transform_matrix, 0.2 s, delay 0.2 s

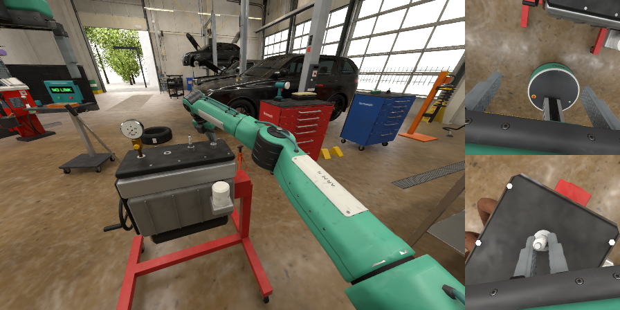R 847 -161 47, 27 -35 -90, -78 -63 1, 16. L 614 237 336, 0 0 -100, 0 -100 0, 110. Camera 142 -28 336, 84 -28 -47, -32 -95 0
right matrix: 0.565 -0.780 0.271 0.847 -0.699 -0.626 -0.346 -0.161 0.439 0.006 -0.898 0.047; gripper: 0.016
left matrix: 1.000 0.001 -0.002 0.614 0.001 -1.000 -0.001 0.237 -0.002 0.001 -1.000 0.336; gripper: 0.110

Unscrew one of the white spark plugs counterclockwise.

right matrix: 0.825 -0.404 0.395 0.845 -0.363 -0.915 -0.178 -0.163 0.433 0.003 -0.901 0.048; gripper: 0.000
left matrix: 1.000 0.000 -0.002 0.614 0.000 -1.000 0.001 0.237 -0.002 -0.001 -1.000 0.336
